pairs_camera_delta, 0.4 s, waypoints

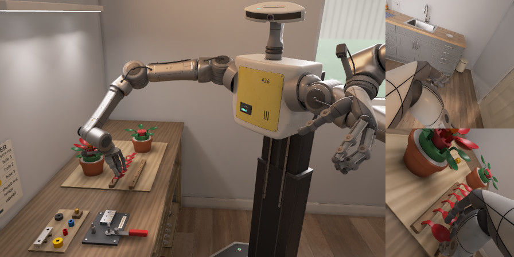R -346 202 1379, 28 91 30, -8 -29 95, 22, tips 14 25 134, 25 78 136, 6 48 125, -11 70 131. L 253 28 591, -78 62 12, -25 -48 84, 104, tips 9 10 133, 25 -112 135, 6 -113 135, -11 -113 131. Base. Camera 785, 2 -93 -37

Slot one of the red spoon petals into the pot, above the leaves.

R: position x=-1 y=+21 z=+8 rotation rx=+0.1 ry=+0.0 rz=-0.1 grip=-1 thumb thumb_x=+0 thumb_y=+0 thumb_z=+0 middle middle_x=+0 middle_y=+0 middle_z=+0 | L: position x=+0 y=+0 z=+0 rotation rx=+0.0 ry=+0.0 rz=+0.0 | base forward=+0 left=+0 turn_left=+0.0
